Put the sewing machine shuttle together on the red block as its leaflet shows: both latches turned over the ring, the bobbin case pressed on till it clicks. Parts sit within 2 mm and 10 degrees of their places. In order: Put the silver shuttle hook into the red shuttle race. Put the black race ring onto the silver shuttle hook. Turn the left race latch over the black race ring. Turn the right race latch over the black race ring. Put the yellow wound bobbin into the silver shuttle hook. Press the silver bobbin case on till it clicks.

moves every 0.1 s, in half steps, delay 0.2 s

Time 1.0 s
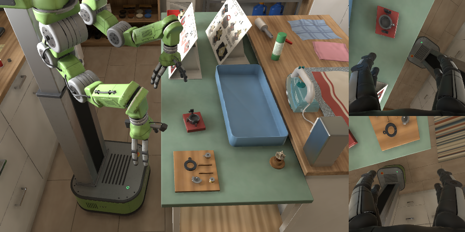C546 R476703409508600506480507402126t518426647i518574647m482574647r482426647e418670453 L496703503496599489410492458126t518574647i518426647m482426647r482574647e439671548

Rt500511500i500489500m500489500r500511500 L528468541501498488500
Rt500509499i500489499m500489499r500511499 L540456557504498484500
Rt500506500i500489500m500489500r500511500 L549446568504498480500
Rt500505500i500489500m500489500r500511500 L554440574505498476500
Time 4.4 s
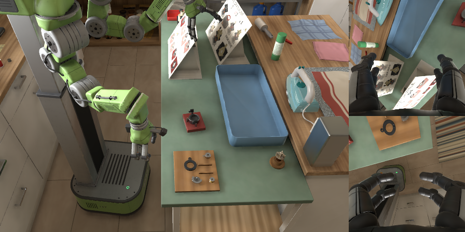C546 R476710409508600506480507402048t518468631i518532631m482532631r482468631e418676454 L538668555550587499422545456126t518574647i518426647m482426647r482574647e454669557

R496544500e500546500 L498544500e500546500
R498544500e500546500 L498544500e502546500
R498542502e500544500 L498542502e502544500
R498530502e502534498 L498530502e504534500
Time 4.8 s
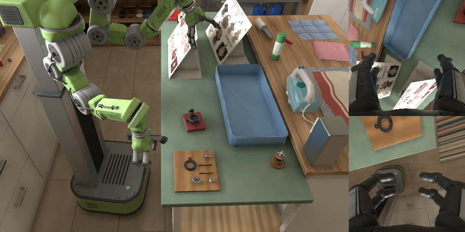C546 R476721409508600505480507402048t518468631i518532631m482532631r482468631e418687454 L538678555550587499422545456126t518574647i518426647m482426647r482574647e454679557

R498516500e502520498 L498514502e504518498
R498504500e500504500 Le502504500
Re500500500 Le500500500
hold
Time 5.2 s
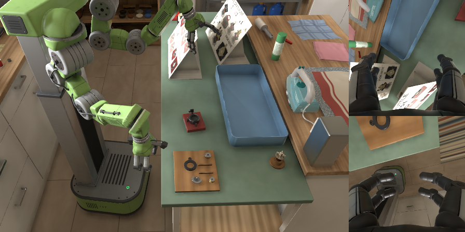C546 R476726409508600505480507402048t518468631i518532631m482532631r482468631e418694454 L538684555550587499422545456126t518574647i518426647m482426647r482574647e455686557

hold
R504498500498488498500 L498500500
R510496501496472498500
R520490504494454495500
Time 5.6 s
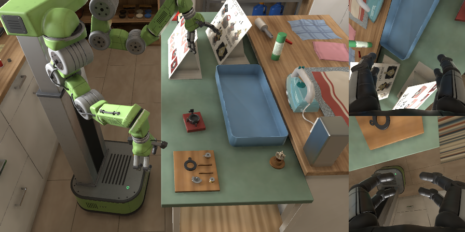C546 R476726409508600505481507402048t518468631i518532631m482532631r482468631e418694454 L538684555550587499422545456126t518574647i518426647m482426647r482574647e455686557

R526488505495438493500
R530486505493428491500
R530486503491426491500
R530484503489424491500
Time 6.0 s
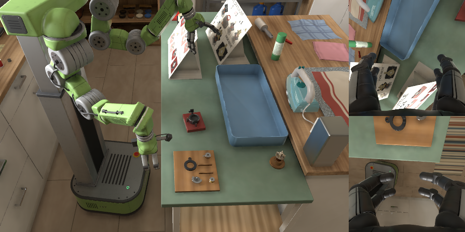C546 R481724410510599505518503402048t518468631i518532631m482532631r482468631e420692453 L538684555550587499422545456126t518574647i518426647m482426647r482574647e455686557

R530486505489424493500
R530486505489424493500e517494490
R532486505489426493500e519496490
R532486503489426493500e519498490
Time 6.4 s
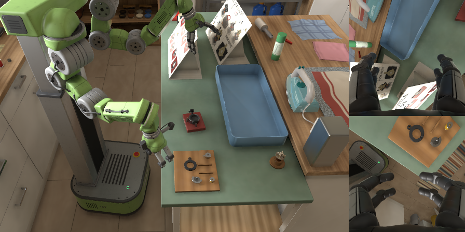C546 R488722411513599504567494426048t518468631i518532631m482532631r482468631e423690451 L538684555550587499422545456126t518574647i518426647m482426647r482574647e455686557

R532484503489424493500e517496490
R530486505489424493500e517500490
R530486505487424493500e517496492
R530486505485426492500e517498492
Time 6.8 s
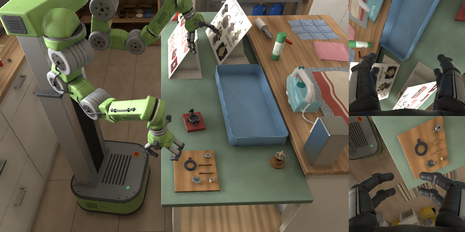C546 R495719411515599504595486473048t518468631i518532631m482532631r482468631e427689449 L538684555550587499422545456126t518574647i518426647m482426647r482574647e455686557

R530484503485426492500e517496492
R530486503485426492500e517494492
R532486503485426492500e519496492
R532486505485426494500e519496492
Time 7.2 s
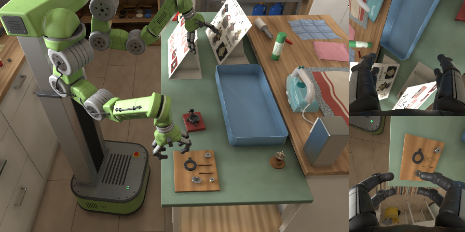C546 R502716412519598503594481529048t518468631i518532631m482532631r482468631e431688448 L538684555550587499422545456126t518574647i518426647m482426647r482574647e455686557

R530486505483424494500e521494494
R530484505483424494500e519494494
R530486505483426494500e519494494
R530484503481426494500
